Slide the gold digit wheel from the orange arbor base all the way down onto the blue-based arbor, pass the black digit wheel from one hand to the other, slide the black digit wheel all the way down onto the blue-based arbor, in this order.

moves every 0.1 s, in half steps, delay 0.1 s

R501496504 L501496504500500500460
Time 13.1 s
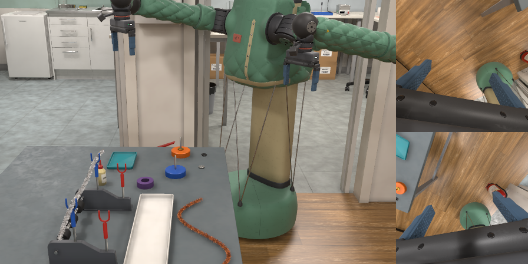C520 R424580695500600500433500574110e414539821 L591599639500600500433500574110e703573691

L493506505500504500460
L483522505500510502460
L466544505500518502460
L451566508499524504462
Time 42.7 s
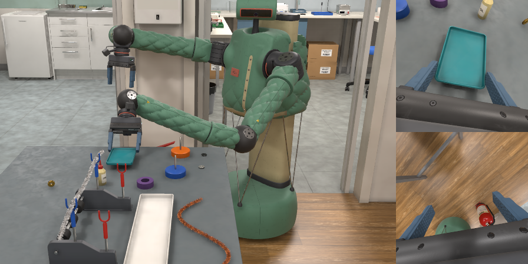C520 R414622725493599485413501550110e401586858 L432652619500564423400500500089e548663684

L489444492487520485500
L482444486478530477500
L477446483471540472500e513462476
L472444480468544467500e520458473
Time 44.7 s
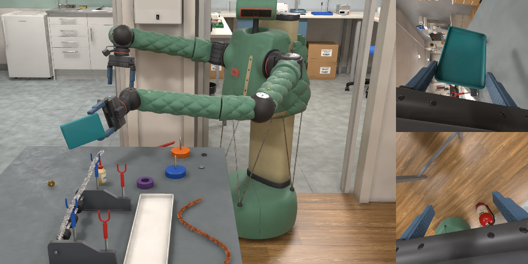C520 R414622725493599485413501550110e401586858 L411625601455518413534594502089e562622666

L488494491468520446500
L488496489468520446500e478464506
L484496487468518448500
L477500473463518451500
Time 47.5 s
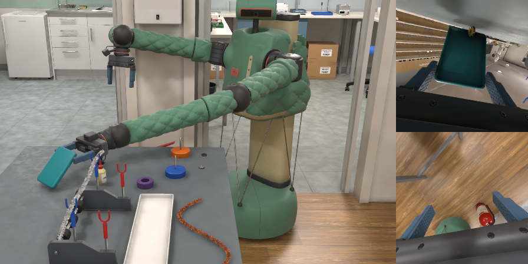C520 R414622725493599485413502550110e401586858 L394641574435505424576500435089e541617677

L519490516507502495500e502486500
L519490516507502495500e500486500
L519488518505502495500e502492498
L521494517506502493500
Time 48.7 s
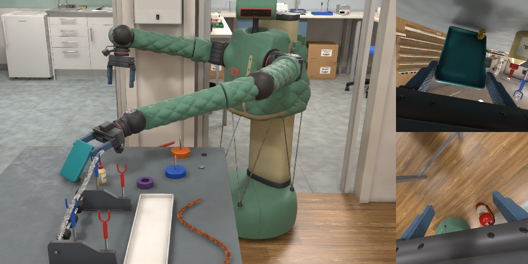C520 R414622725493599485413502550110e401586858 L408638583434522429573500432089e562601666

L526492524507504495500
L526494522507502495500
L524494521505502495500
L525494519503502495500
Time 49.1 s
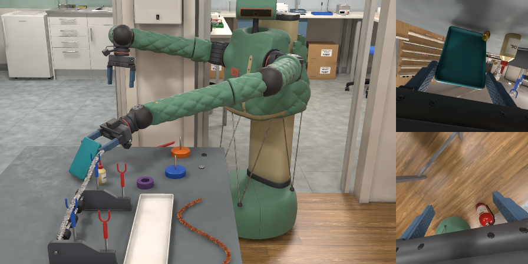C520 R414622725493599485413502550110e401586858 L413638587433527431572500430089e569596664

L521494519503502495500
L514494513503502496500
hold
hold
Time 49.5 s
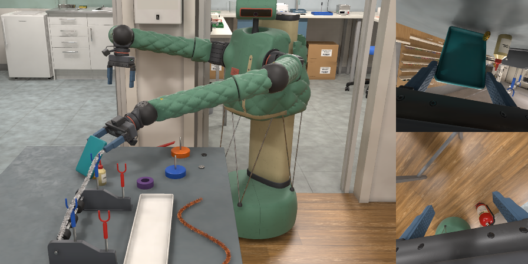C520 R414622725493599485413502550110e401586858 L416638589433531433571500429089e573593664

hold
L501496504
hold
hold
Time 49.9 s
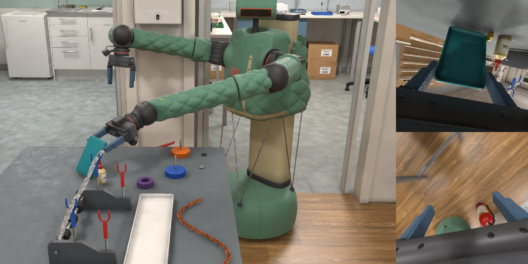C520 R414622725493599485413502550110e401586858 L416638590433531433571500429089e573593664

hold
hold
hold
hold
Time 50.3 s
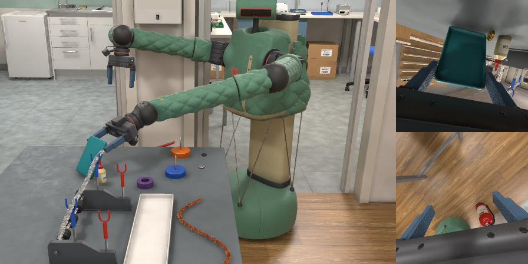C520 R414622725493599485413502550110e401586858 L416638590433531433571500429089e573593664

L508492502502500498500
L516492499
L522490503502502498500
L523492507503502496500
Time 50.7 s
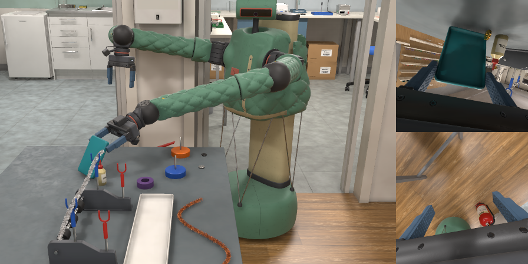C520 R414622725493599485413502550110e401586858 L418637589433532433570500429089e575592663

L520490512
L520492514503502496500
L520494512
L522494513502502498500
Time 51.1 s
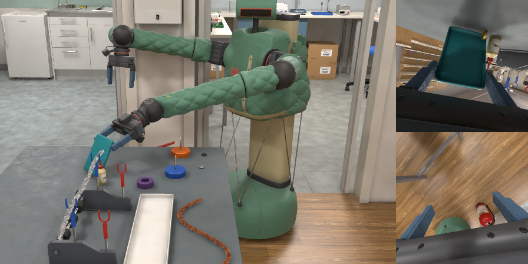C520 R414622725493599485413502550110e401586858 L422636591433535435570500428089e580589662

L527494510503504496500
L529492506503506495500
L530492502503506495500e504486503
L530494502505506495500
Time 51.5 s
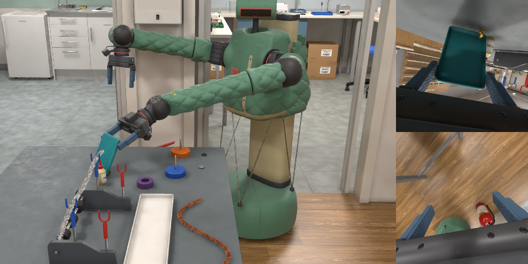C520 R414622725493599485413502550110e401586858 L428636592432538438567500426089e586586662

L530492502505506497500
L532494503503506496500
L531494507503506495500
L533494509503506495500
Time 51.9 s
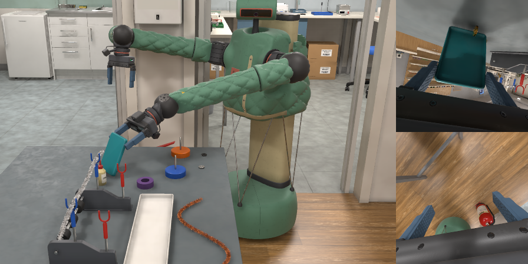C520 R414622725493599485413502550110e401586858 L435636592430542442564500423089e592582661

L533492509503506495500
L534494511503506495500e511500498
L532494511503506495500e513514495
L535494509505506495500e515512495
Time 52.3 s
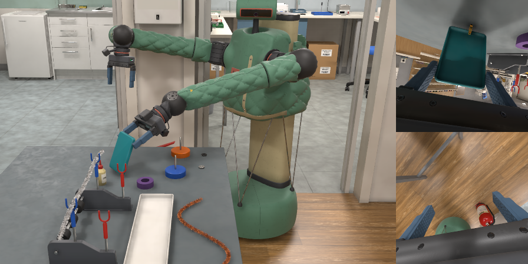C520 R414622725493599485413502550110e401586858 L442635593430546446561500420089e600580661

L532494513505506495500e508498500
L532492511503506495500
L532494513503506495500e511504498
L534494513503506496500e518520493
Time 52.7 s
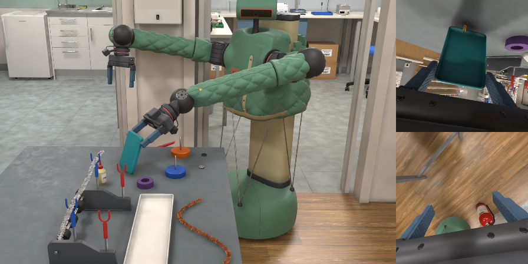C520 R414622725493599485413502550110e401586858 L448635595429550451557500418089e606578661

L534496511503506495500e515516495
L530494512503506495500
L528492512503504496500
L524496511500504498500
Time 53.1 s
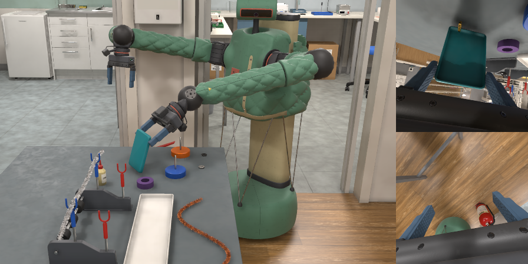C520 R414622725493599485413502550110e401586858 L455634597429554455554500416089e613579660

L521496508
L514496509
L509496508
L505494505
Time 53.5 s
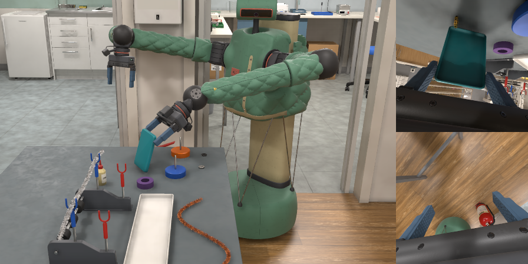C520 R414622725493599485413502550110e401586858 L458635598429554456553500415089e617579660

hold
hold
hold
L501496504
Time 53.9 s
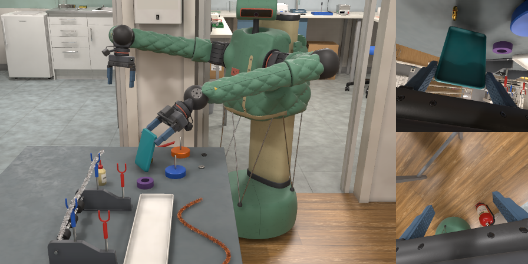C520 R414622725493599485413502550110e401586858 L458634598429554456553500415089e617579660

hold
hold
hold
hold
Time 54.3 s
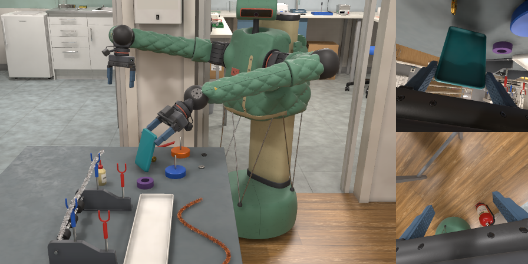C520 R414622725493599485413502550110e401586858 L458634598429554456553500415089e617579660

hold
hold
hold
L501496504
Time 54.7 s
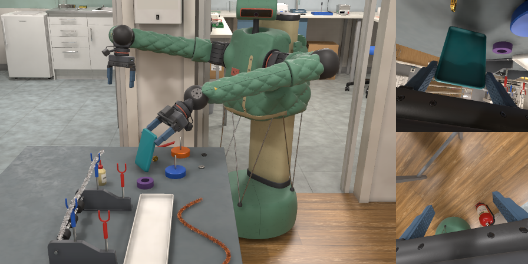C520 R414622725493599485413502550110e401586858 L458634598429554456553500415089e617579660

hold
L497486504
L494470501
L488452500502498500500
L482440498504496503500
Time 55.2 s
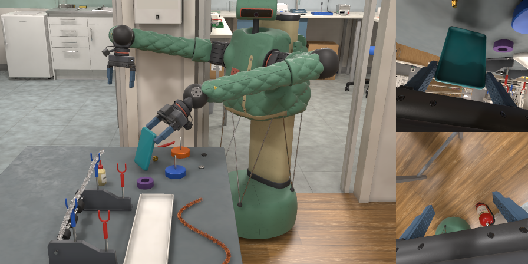C520 R414622725493599485413502550110e401586858 L457631597429554456553500415089e616577661

L471444502508486510500e452484504
L461464508518472520500
L454478513525462528500
L452488517528458530500
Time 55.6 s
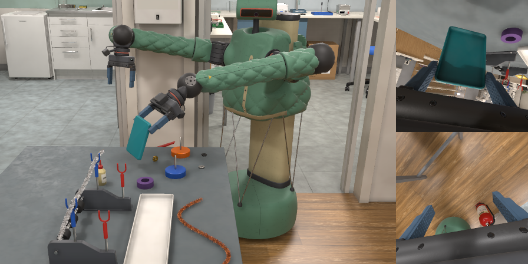C520 R414622725493599485413502550110e401586858 L451622598430552451564514424089e609576661

L449488518530456533500
L450486516530454533500
L454488517530454535500
L456492517529456537500
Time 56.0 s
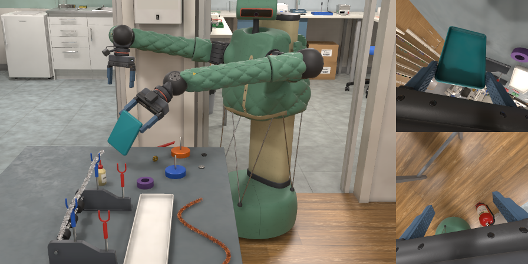C520 R414622725493599485413501550110e401586858 L440620600436548440577545454089e598581661

L469496514529460539500e441536500
L477500514528460543500
L485502513525460546500
L487506514525462546500
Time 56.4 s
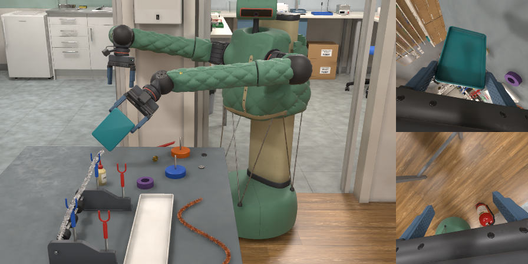C520 R414622725493599485413502550110e401586858 L434621602442544431568573489089e591588660

R501496504 L489504514525462546500
L489504514526462544500e454546503
L489504514525462546500e452544504
L489504512523462546500e450544506
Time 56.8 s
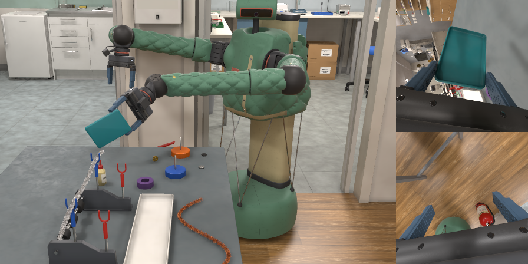C520 R414622725493599485413501550110e401586858 L431623605448539424539590520089e585597660

L489506514525462546500
L489504516526462544500
L489506514526462544500
L489508514524462544500
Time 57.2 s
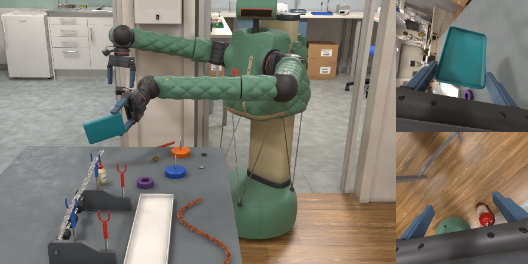C520 R414622725493599485413501550110e401586858 L429625607458539418500590543089e578605661

L489508512524462544500e444538515
L489508516525462546500
L489506516525462546500
L489508516526462544500
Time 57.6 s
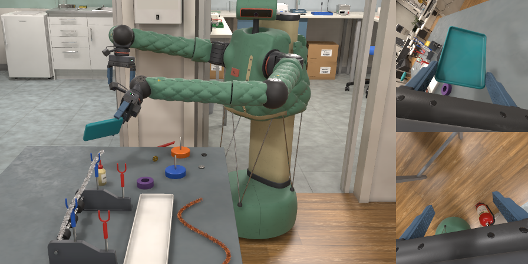C520 R414622725493599485413501550110e401586858 L427628609468542415458574552089e570611663

L492512517524462544500
L500522520524458544500e455542519
L510534520522456541500e459544518
L518538522521454537500e459544518
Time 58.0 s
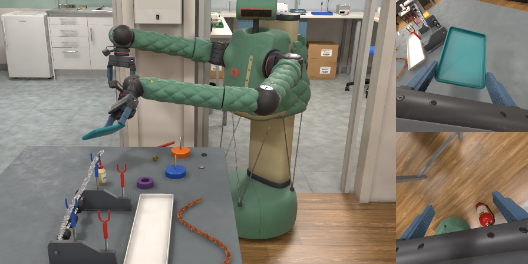C520 R414622725493599485413502550110e401586858 L426632612479549415424546545089e563619666

L524548523521452535500e463550519
L524548523521452537500e463552519
L521548525519454535500e467554520
L518540522516460530500e472546519
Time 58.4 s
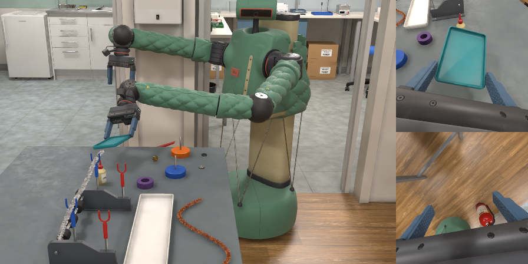C520 R414622725493599485413502550110e401586858 L430643616493558419404517520089e559628668

L514538519514468523500
L510538512509478516500
L506540509504488509500
L503534507
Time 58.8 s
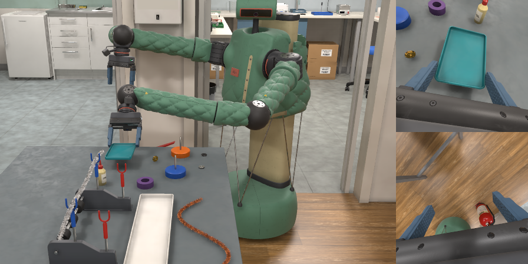C520 R414622725493599485413501550110e401586858 L433652619500565424400501500089e558635670

L501526504
L500520502
L500512502500500500500
hold
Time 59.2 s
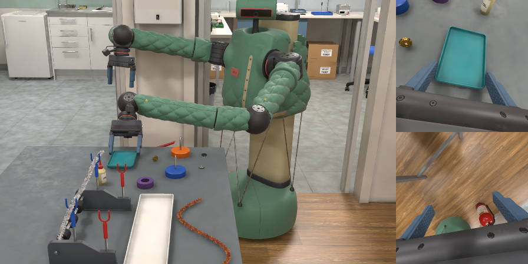C520 R414622725493599485413501550110e401586858 L433658619501565424400500500089e558638670

hold
L501498504500500500521
hold
hold
hold
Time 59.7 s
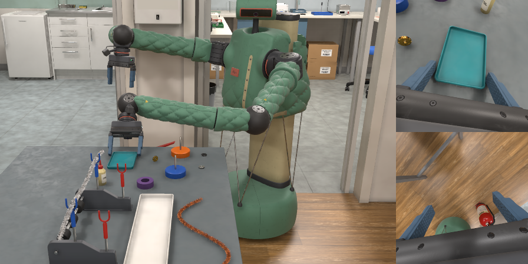C520 R414622725493599485413501550110e401586858 L433659619501565424400500499110e558638670

hold
hold
L500486502
L500468502e483486505
L502448502502504498460
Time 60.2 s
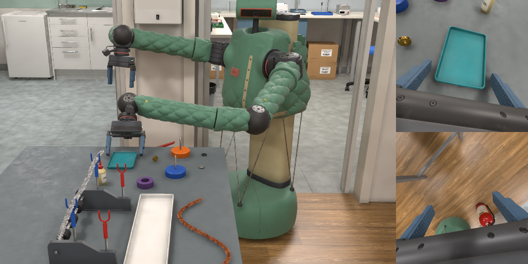C520 R414622725493599485413501550110e401586858 L433657619501565424400500499110e558637670

L505436503505508497460
L510448502509516496460
L515466499514524493468
L521486496516528491500
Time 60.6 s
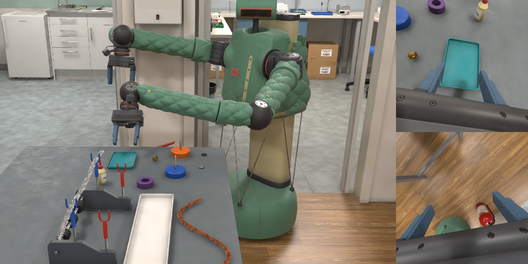C520 R414622725493599485413502550110e401586858 L435647619495570428401503511051e562632667

L521490498519532490500
R499496504 L521490498519532490500e524498491
L521488498519532490500e520494492
L521490498518530492500e518496493
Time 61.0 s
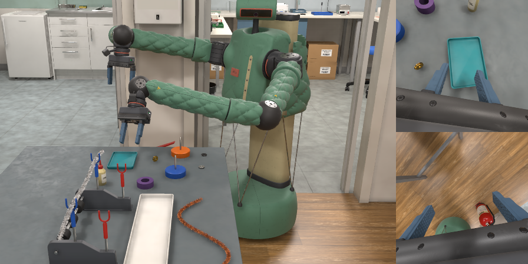C520 R414622725493599485413502550110e401586858 L439646618485579441406508534051e570631664

L523490499520532492500
L523490499520532492500
L522490501519532490500
L522490501519532490500
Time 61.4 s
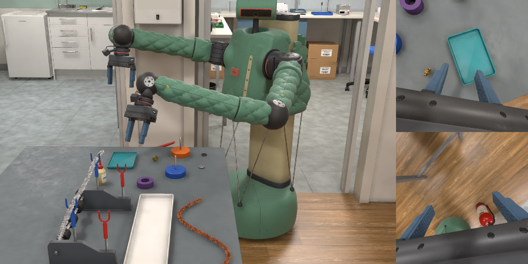C520 R414622725493599485413502550110e401586858 L444645617479588457417507556051e576630662

L523490499519530490500
L525490499519530490500
L524490501518532492500
L527494497518530492500
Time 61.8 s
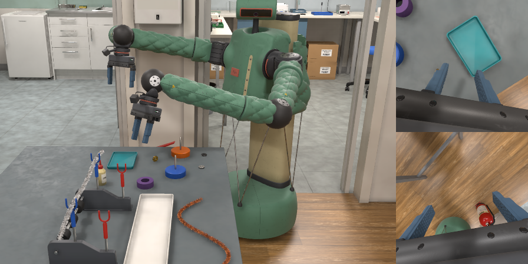C520 R414622725493599485413502550110e401586858 L449644616477594474432504574051e579628661

L532502492516526491500
L538512485511518494500
L541524480505510497500e517512497
L537528479502504498500
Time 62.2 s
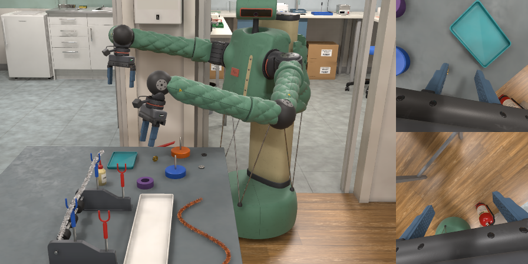C520 R414622725493599485413502550110e401586858 L456647613478597485444500583051e583629660

L530522486
L520512492
L509502498
hold
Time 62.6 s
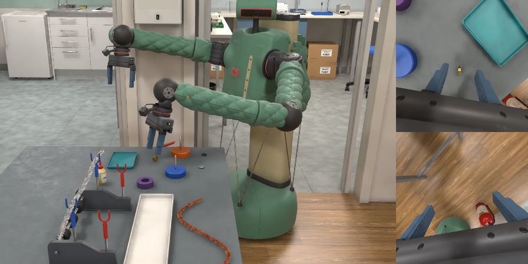C520 R414622725493599485413502550110e401586858 L460651610479597486444500583051e587631660

hold
L498504510498500500488
L495512515
L495520515
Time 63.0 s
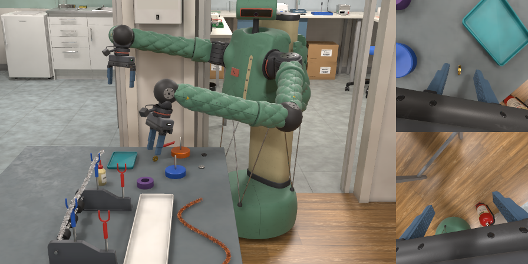C520 R414622725493599485413502550110e401586858 L460653611479597485444500583039e588632660

L496520511
L496514507
L496504507
L496498509
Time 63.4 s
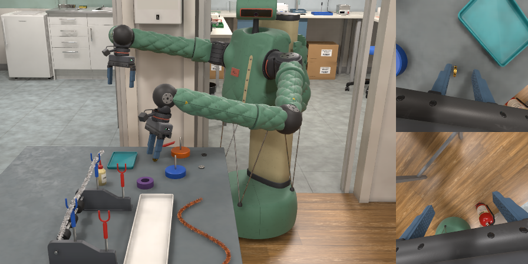C520 R414622725493599485413502550110e401586858 L459657613479597485444500583039e588634660

L496496511
L496496509
L496494509
hold
